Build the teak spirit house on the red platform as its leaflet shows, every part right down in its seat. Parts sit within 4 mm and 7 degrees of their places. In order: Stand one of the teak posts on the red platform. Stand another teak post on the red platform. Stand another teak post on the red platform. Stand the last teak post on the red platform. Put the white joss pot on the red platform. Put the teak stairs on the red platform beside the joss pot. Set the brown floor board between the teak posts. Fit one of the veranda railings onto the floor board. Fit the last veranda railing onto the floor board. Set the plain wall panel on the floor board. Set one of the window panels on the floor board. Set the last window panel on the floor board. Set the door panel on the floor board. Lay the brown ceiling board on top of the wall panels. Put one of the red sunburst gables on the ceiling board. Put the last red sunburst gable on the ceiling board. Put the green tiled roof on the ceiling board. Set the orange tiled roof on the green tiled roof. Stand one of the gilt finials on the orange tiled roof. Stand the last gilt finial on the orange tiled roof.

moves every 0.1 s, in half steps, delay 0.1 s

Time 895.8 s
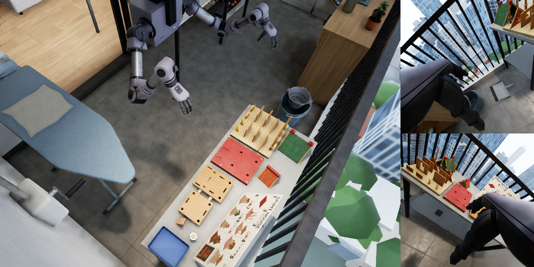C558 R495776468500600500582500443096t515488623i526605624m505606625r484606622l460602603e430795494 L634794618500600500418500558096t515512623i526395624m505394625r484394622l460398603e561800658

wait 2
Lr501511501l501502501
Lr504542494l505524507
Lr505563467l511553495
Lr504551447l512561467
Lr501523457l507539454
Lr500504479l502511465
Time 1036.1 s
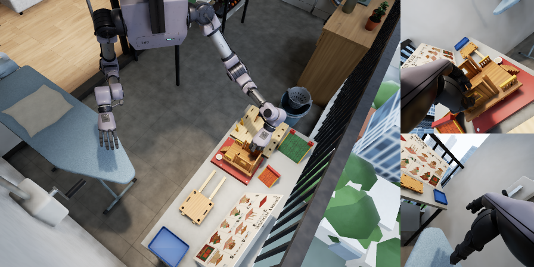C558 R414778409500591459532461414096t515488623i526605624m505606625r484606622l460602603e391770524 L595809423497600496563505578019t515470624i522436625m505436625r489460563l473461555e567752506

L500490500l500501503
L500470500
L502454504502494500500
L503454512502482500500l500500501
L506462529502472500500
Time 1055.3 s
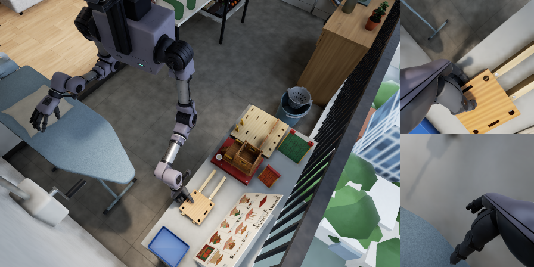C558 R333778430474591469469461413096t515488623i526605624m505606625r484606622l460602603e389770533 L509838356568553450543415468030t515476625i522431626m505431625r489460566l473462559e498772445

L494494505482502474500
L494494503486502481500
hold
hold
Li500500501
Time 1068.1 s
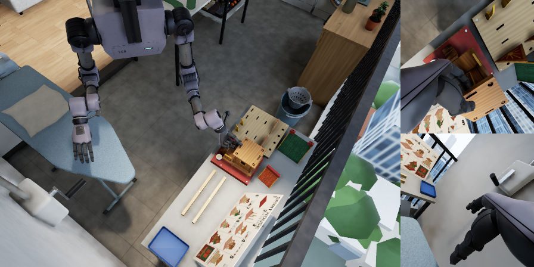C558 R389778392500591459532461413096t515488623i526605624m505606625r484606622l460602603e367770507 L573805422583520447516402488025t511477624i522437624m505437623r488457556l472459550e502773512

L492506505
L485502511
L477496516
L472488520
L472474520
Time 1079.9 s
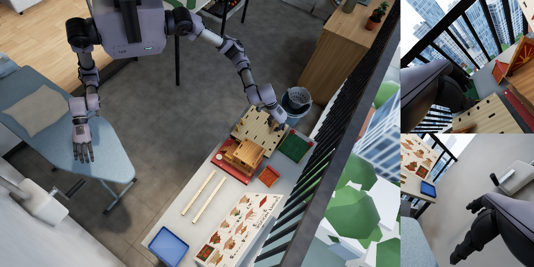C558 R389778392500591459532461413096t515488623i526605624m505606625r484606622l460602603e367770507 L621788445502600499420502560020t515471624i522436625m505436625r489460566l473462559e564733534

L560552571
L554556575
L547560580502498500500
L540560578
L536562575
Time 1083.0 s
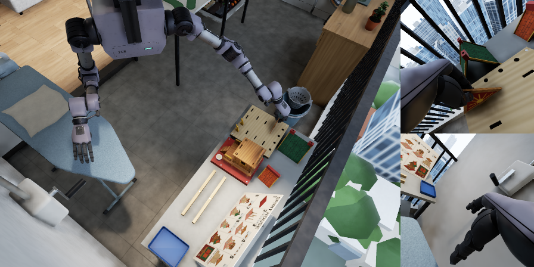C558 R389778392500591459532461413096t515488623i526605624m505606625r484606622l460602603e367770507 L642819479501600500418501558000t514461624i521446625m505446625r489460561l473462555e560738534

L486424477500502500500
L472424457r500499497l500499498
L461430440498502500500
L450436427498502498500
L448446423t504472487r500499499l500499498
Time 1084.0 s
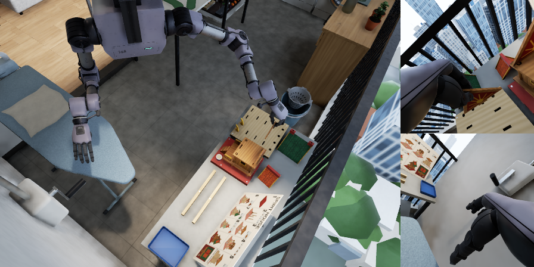C558 R389778392500591459532461413096t515488623i526605624m505606625r484606622l460602603e367770507 L618787445503600499420503560000t514461624i521446625m505446625r488458556l472461551e565730537

L421466437500502498500
L415476443500502498500
L408484444498502500500
L406492446498502500500
L406498448
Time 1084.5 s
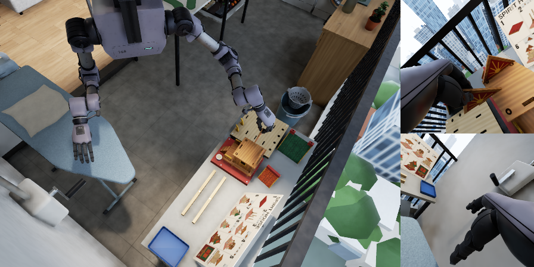C558 R389778392500591459532461413096t515488623i526605624m505606625r484606622l460602603e367770507 L595781430504600497421505561000t514461624i521446625m505446625r488458556l472461551e551751523

L410500450500502500500
L418502455
L440506469
L463510481
L485506493
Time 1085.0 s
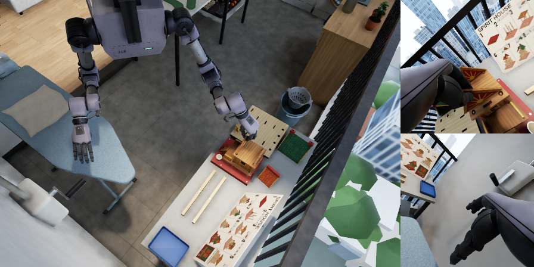C558 R389778392500591459532461413096t515488623i526605624m505606625r484606622l460602603e367770507 L576782420504600497422505562000t514461624i521446625m505446625r488458556l472461551e530765508

L496502498
hold
hold
L500504502502498500500
L500506504504496500500
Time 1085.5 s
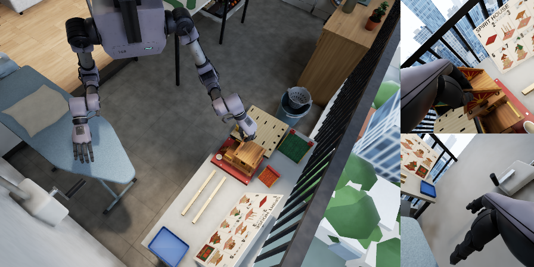C558 R389778392500591459532461413096t515488623i526605624m505606625r484606622l460602603e367770507 L576782419504600498421505562000t514461624i521446625m505446625r488458556l472461551e529765508

L500506502
L500504500
L500506500
L500506500
L500508500
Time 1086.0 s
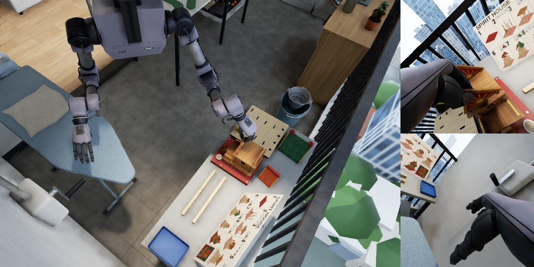C558 R389778392500591459532461413096t515488623i526605624m505606625r484606622l460602603e367770507 L576784420504600499421504561000t514461624i521446625m505446625r488458556l472461551e528766507

L500510500
L500512500
L500512500
hold
hold
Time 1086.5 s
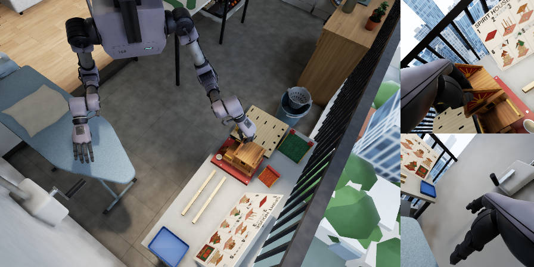C558 R389778392500591459532461413096t515488623i526605624m505606625r484606622l460602603e367770507 L576786420504600499421504561000t514461624i521446625m505446625r488458556l472461551e528766508

hold
Lt503479491i499513495m500510495r500499500l500499500
Lt501493498i500504499m500504499r500499500
Lt500501500i500499500m500499500r500501500l500501500
Lr500501500l500501500
Li500499500
Lt500500499i500499500m500499500
Lt500502500i500497500m500497500
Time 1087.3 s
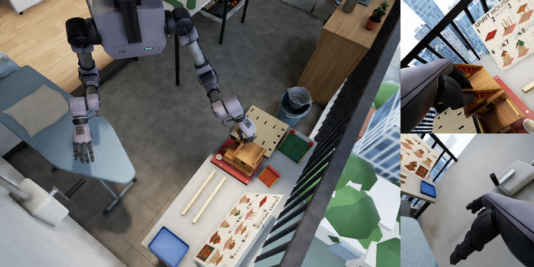C558 R389778392500591459532461413096t515488623i526605624m505606625r484606622l460602603e367770507 L576786420504600499421504561004t514463624i521444626m505444625r488458556l472461551e528766508

Lt500507500i501493500m500492500r500501503l500501502
Lt501508501r500501505l500501505
L500500500t501505500r500502506l500501506
Lr500501506l500501505
Lr500501505l500500504
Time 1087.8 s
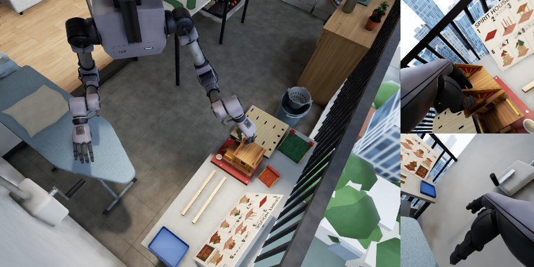C558 R389778392500591459532461413096t515488623i526605624m505606625r484606622l460602603e367770507 L576786420504600499421504561019t515470624i522437626m505436625r489460562l473462556e527766508

L500496500r500500503
L500470500
L500442500t500500501
L502416500
L502402500
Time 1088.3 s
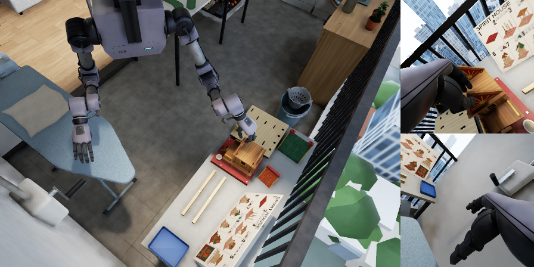C558 R389778392500591459532461413096t515488623i526605624m505606625r484606622l460602603e367770507 L576778420504600499421504561019t515470624i522436626m505436625r489460566l473462559e531764505

L500416498
L500440498
L500468500
L500490502
hold
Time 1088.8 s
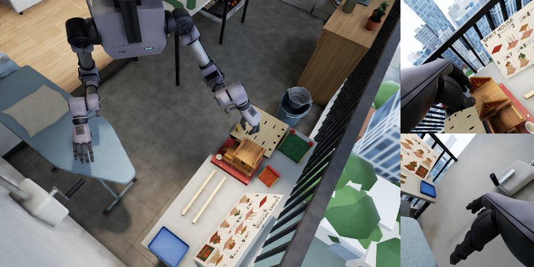C558 R389778392500591459532461413096t515488623i526605624m505606625r484606622l460602603e367770507 L576762420504600499421504561019t515470625i522436626m505436625r489460566l473462559e536760500

hold
B501501500
B505506500
B513516500
B522527501
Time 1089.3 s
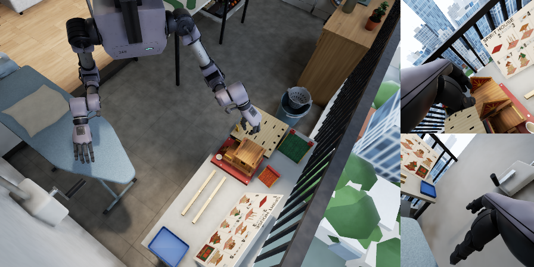C558 R392778391500591459532461413096t515488623i526605624m505606625r484606622l460602603e370770505 L578762419504600499421504561019t515470625i522436626m505436625r489460566l473462559e539760499

B530537501
B535543501
L502498498 B537546502
B537545502
B535543501
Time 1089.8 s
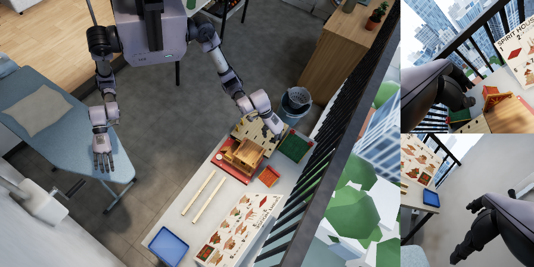C558 R420778378500591459532461414096t515488623i526605624m505606625r484606622l460602603e397770493 L606762407504600499420504560019t515470625i522436626m505436625r489460566l473462559e566760487

B530537501
B522528501
B514516501
hold
hold
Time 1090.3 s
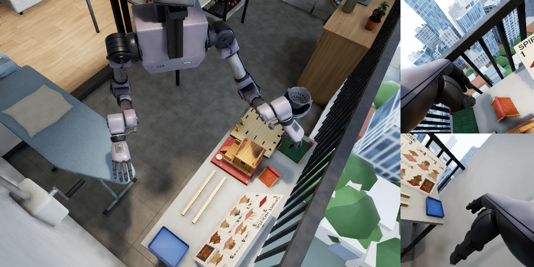C558 R436778371501591459532461414096t515488623i526605624m505606625r484606622l460602603e412770486 L622761400504600499420504560019t515470625i522436626m505436625r489460566l473462559e581760481

hold
hold
hold
hold
L512518521500484500500
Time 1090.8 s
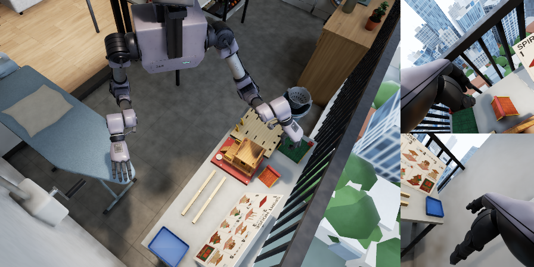C558 R434778371501591459533461414096t515488623i526605624m505606625r484606622l460602603e411770486 L621762401504600499420504560019t515470625i522436626m505436625r489460566l473462559e580760481

L528536543500466500500t500503500i500496500m500497500
L541550562498452502500t500506500i501494500m500495500
L546556572498444502500m500495500
L552562577500440502500
L550564577500440500500
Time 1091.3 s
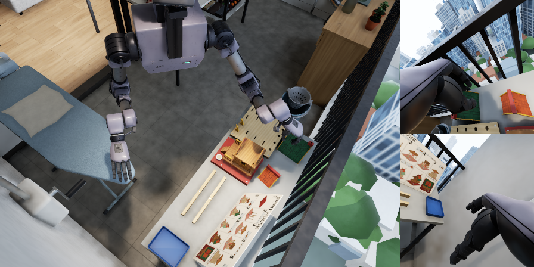C558 R435778371501591459533461414096t515488623i526605624m505606625r484606622l460602603e411770486 L631775417503600500402503520030t515476625i522431626m505431625r489460566l473462559e585759495

L552564577500440500500
L550562575500440502500
L552562573500440502500
L554560573500442500500
L556562573500440500500
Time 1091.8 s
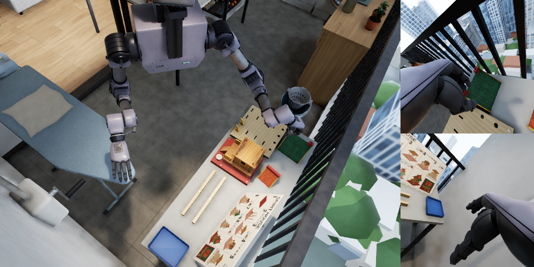C558 R435778371501591459533461414096t515488623i526605624m505606625r484606622l460602603e411770486 L646792437501600500406501465030t515476625i522430626m505431625r489460566l473462559e589756504

L556560571498440502500
L553554565498444502500
L549550560500450500500
L535542539502468500500
L517532517500486500500
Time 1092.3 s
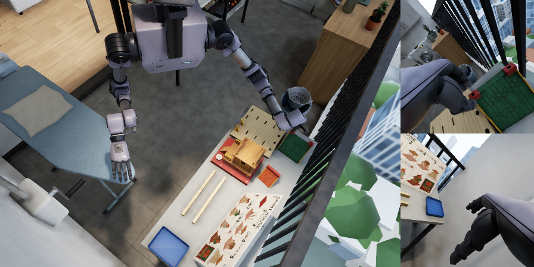C558 R435778371501591459533461414096t515488623i526605624m505606625r484606622l460602603e411770486 L659807453500600500433500426030t515476625i522430626m505431625r489460566l473462559e593753501

L503516506500496500500
L500506502
hold
hold
L498514500500498500500
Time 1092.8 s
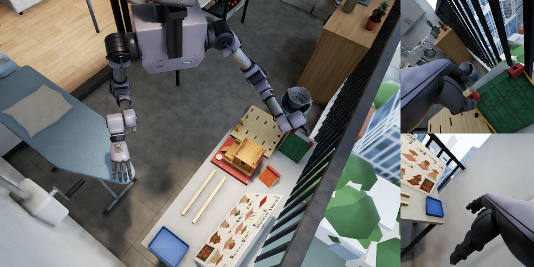C558 R435778371501591459533461414096t515488623i526605624m505606625r484606622l460602603e411770486 L660809454500600500434500425030t515476625i522430626m505431625r489460566l473462559e593753500

L498530500
L498536498
L500530498
L500518500
hold
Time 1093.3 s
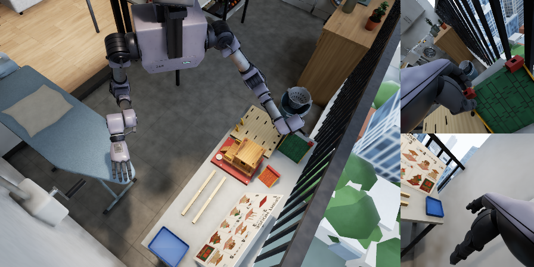C558 R435778371500591459533461414096t515488623i526605624m505606625r484606622l460602603e411770486 L659816454500600500435500424030t515476625i522430626m505431625r489460566l473462559e590756497

hold
L500500500
hold
hold
L500500502
hold
L500500502
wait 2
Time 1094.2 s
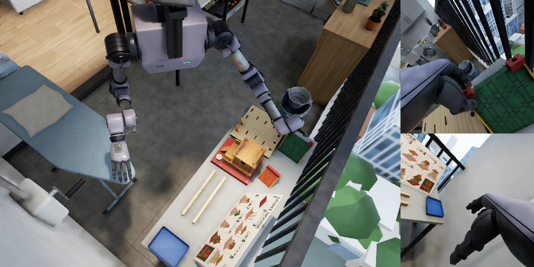C558 R435778371501591459533461414096t515488623i526605624m505606625r484606622l460602603e411770486 L659816454500600500435500424030t515476625i522430626m505431625r489460566l473462559e590756497

Lt500495500i500505500m500503500
Lt500493500i499506500m500505500
Li499506500
Lt500494500i499506500m500505500
Lt500495500i499506500m500505500
Lt500495499i499507499m500505500
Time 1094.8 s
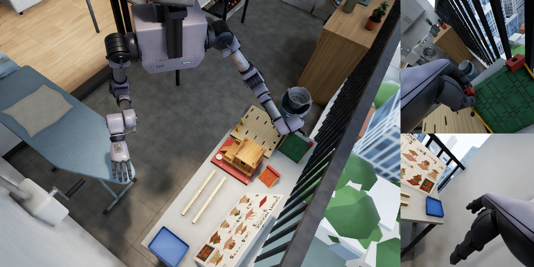C558 R435778371501591459533461414096t515488623i526605624m505606625r484606622l460602603e411770486 L659816454500600500435500424015t515468625i522439626m505438625r489460566l473462559e590756497

Lt500500499i500502499m500505500
Lt500497499i500503499m500501500
Lt501485496i499508498m500504498r500500499l500500499
Lt503473490i499513496m500509495r500500497l500500497
Lt504467485i499517493m500513493
Lt504468486i499518493r500500497
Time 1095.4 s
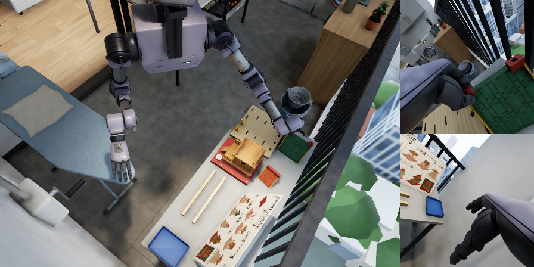C558 R435778371501591459533461414096t515488623i526605624m505606625r484606622l460602603e411770486 L659816454500600500435500424011t515466624i522440626m505440625r489460564l473462557e590756497

L500490500497500494500m500514493r500500497l500500498
L498472502493500487500l500500498
L497456506490502481500t505469486r500500497l500500498
L498450504486502479500r500499497l500499498
L504448504490502481500
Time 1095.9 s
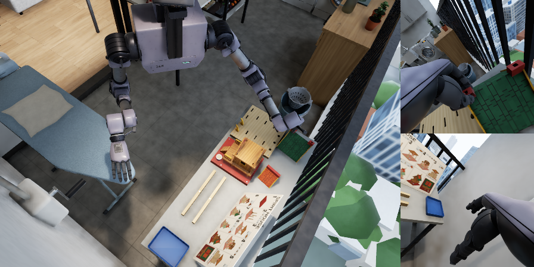C558 R435778371501591459533461414096t515488623i526605624m505606625r484606622l460602603e411770486 L659808455513599493434503425010t514466624i521441626m505441625r489460559l473462554e591753508

L514446505499502490500m500513494r500499498l500499498
L524436500504504494500
L533424491508510499500
L530412478510518503500r500499499l500499499
L521408462507526509500
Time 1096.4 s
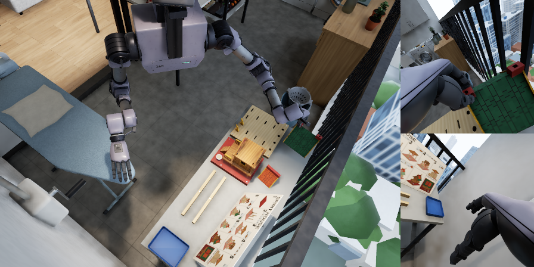C558 R435778371501591459533461414096t515488623i526605624m505606625r484606622l460602603e411770486 L665792454517598495430508429010t514466624i522441626m505441625r488459557l472461552e600744511

L507410446507536515500
L493416435504544518500
L482422430502552520500
L474428428502558522500
L468436433502560522500
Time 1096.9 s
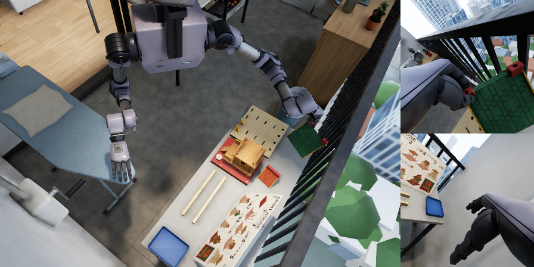C558 R435778371501591459533461414096t515488623i526605624m505606625r484606622l460602603e411770486 L663769438500600496407499462010t514466624i522441626m505441625r488458556l472460551e609734506

L461442436500560520500
L457448440501562516500
L455454444501562514500
L452458448499564514500
L452462454499564512500
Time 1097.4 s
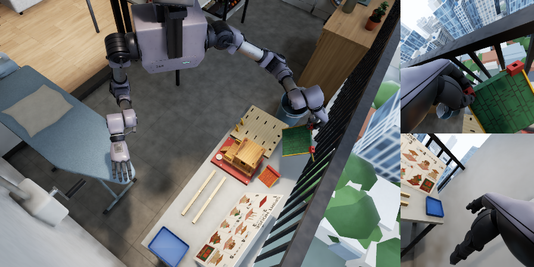C558 R435778371500591459533461414096t515488623i526605624m505606625r484606622l460602603e412770486 L651755422483599504403483519010t515466624i522441626m505441625r488458556l472460551e612729500

L451466458497564510500
L449472460495562508500
L449474464496562506500
L447478465496564506500
L446482469494564505500
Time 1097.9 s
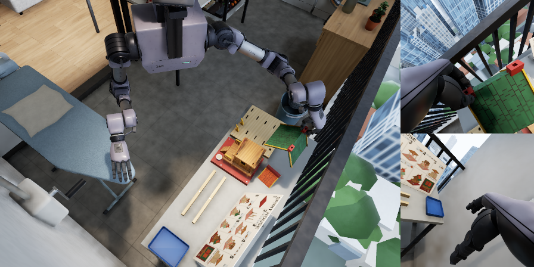C558 R435778371500591459533461414096t515488623i526605624m505606625r484606622l460602603e412770486 L637747412482598513432478570010t515466624i522441626m505441625r488458556l472460551e613728497

L448488471494564503500t505469486i498519492r500499499
L448494473492564503500
L444500475490564505500
L444506479490564505500
L445514481490562505500
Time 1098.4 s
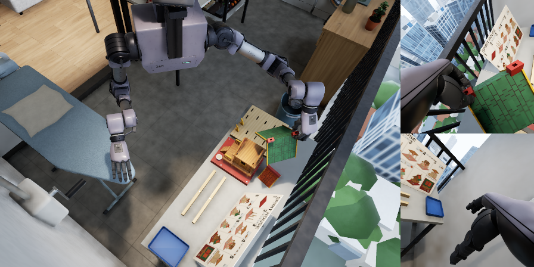C558 R435778371500591459533461414096t515488623i526605624m505606625r484606622l460602603e412770486 L622745405489598516486483597010t515466624i522441626m505441625r488457555l472460551e612729494

L443526483487562507500
L441540489487562509500
L438556497487560511500
L438572503487556515500
L447574508490544517500
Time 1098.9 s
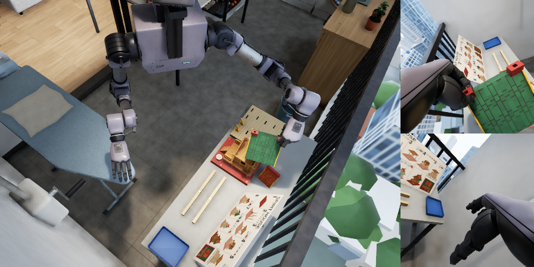C558 R435778371500591459533461414096t515488623i526605624m505606625r484606622l460602603e412770486 L606756402489599510542495590010t515466624i522441626m505441625r488457555l472460551e607737493

L465560509495526514500
L481538506497514508500
L494516503
hold
hold
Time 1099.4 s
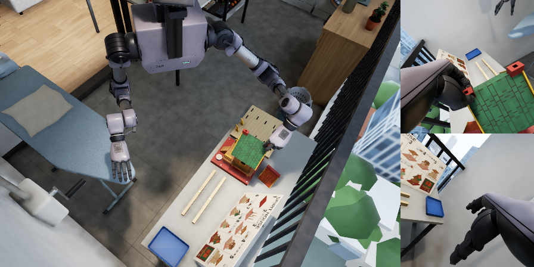C558 R435778371501591459533461414096t515488623i526605624m505606625r484606622l460602603e411770486 L599767404483598509558503581010t515466624i522441626m505441625r488457555l472460551e604741493

L500512500
L502526500502500500500
L500532500
L502530500502502500500
L502524500
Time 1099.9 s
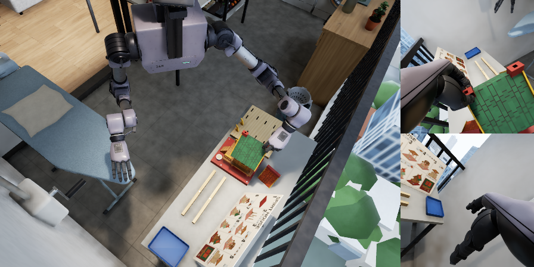C558 R435778371500591459533461414096t515488623i526605624m505606625r484606622l460602603e411770486 L599773404483598509558502581010t515466624i522441626m505441625r488457555l472460551e601744493

L500516500
L500510500
L500506500
L500504500
L500504500
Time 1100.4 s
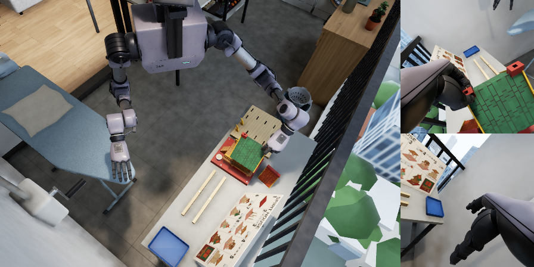C558 R435778371501591459533461414096t515488623i526605624m505606625r484606622l460602603e411770486 L599776404483598510559502581010t515466624i522441626m505441625r488457555l472460551e600746493

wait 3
L500502500t503484495i499510497m500506498
Lt500501500i500501500m500501500
Li500499500m500499500
hold
Lt500500499i500499500m500499500
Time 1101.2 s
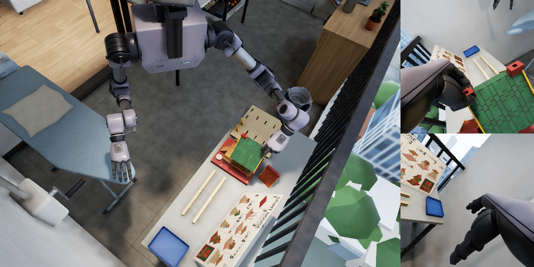C558 R435778371501591459533461414096t515488623i526605624m505606625r484606622l460602603e411770486 L599777404483598510559502581014t515468625i522439626m505440625r488457555l472460551e600746492

Li500499500m500499500
Lt500504500i500495500m500495500r500500501
Lt500508500i501491499m500490500r500502505l500501504
Lt500508500r500501505l501502505
Lt500505500i500496499m500496500r500501505l501502506
Lt500501500r500501505l500501504
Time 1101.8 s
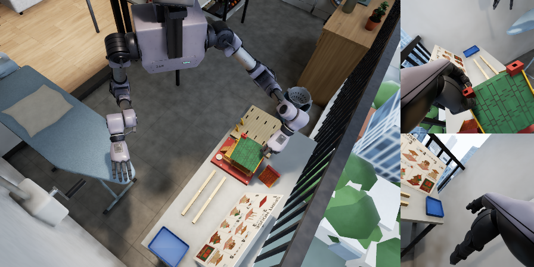C558 R435778371501591459533461414096t515488623i526605624m505606625r484606622l460602603e411770486 L599777404483598510559502581031t515476624i523430625m505429625r488458560l473462556e600746492

Lr500501505l500500503
L500488500r500501504
L500466500l500500501
L502452498498500498500
L506452497498500496500
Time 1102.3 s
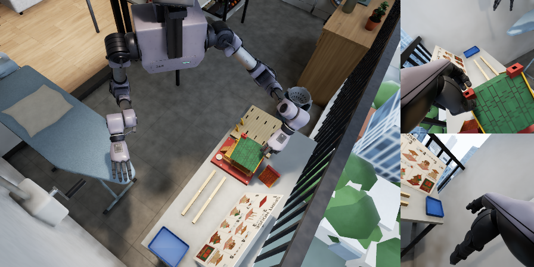C558 R435778371501591459533461414096t515488623i526605624m505606625r484606622l460602603e411770486 L599772404484598510559502581030t515476624i522431625m505430625r489460566l473462559e602743493

L515468491496502496500
L528488482495504494500
L542514476491504489500
L557538471487506485500
L563558473485506483500
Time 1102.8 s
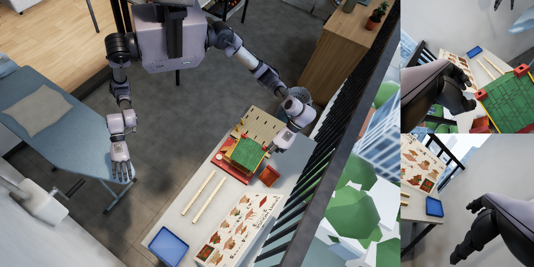C558 R435778371501591459533461414096t515488623i526605624m505606625r484606622l460602603e411770486 L607769399491599504561502579030t515476624i522431625m505430625r489460566l473462559e602743487

L558570477486506481500
L549582488486508481500
L538592497484508481500
L528596504484508479500
L515602507484508479500
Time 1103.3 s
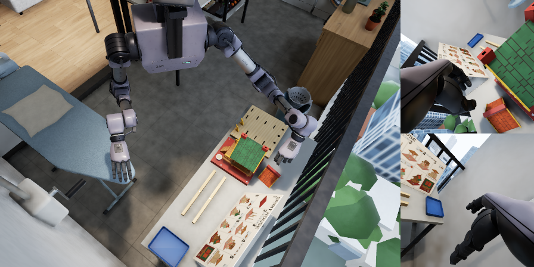C558 R435778371501591459533461414096t515488623i526605624m505606625r484606622l460602603e411770486 L621790395507599490567502574030t515476624i522431625m505430625r489460566l473462559e596749486

L507602507484506479500
L503602506484506479500
L499586506487506483500
L500568504491504489500
L500540502495502494500
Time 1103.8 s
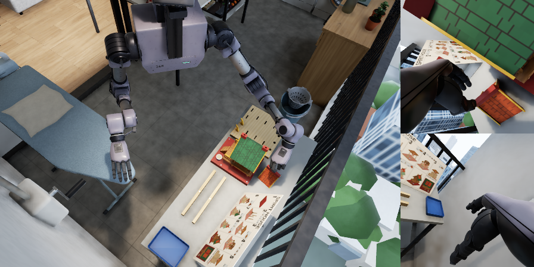C558 R434778371500591459533461414096t515488623i526605624m505606625r484606622l460602603e411770486 L623815396522595477572500570030t515476624i522431625m505430625r489460566l473462559e588756488

L500518500
hold
hold
hold
L500516502
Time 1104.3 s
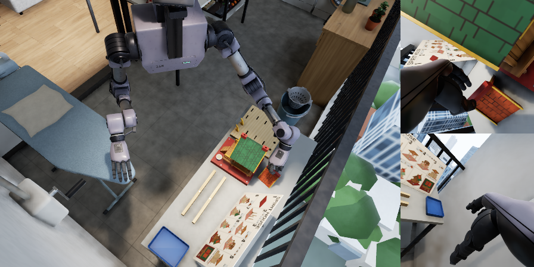C558 R435778371501591459533461414096t515488623i526605624m505606625r484606622l460602603e411770486 L623819396524594475572500569030t515476624i522431625m505430625r489460566l473462559e587757488

L500532502
L500536500
L500530498
L500516500
hold
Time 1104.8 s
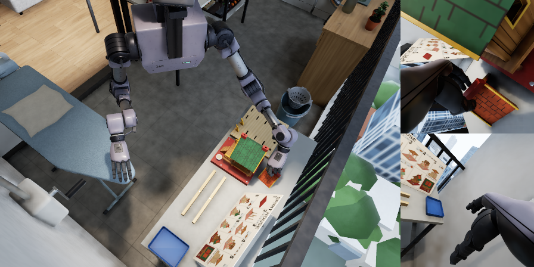C558 R435778371500591459533461414096t515488623i526605624m505606625r484606622l460602603e411770486 L624826396524594475572500569030t515476624i522431625m505430625r489460566l473462559e585758484

hold
hold
L500502500t500499500i500501500m500501500
Lt500495500i500504500m500504500
hold
Lt500496500i500504500m500504500
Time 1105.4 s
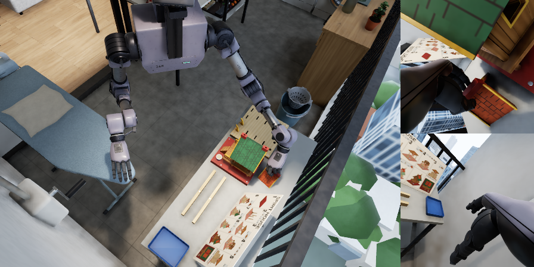C558 R435778371501591459533461414096t515488623i526605624m505606625r484606622l460602603e411770486 L623827396524594475572500569024t515472624i522434625m505433625r489460566l473462559e585758484

Lt500496500i500504500m500504500
Li500504500m500504500
Lt500496500i500504500m500504500
Lt500496500i500505500m500504500
Lt500496500i500505500m500504500
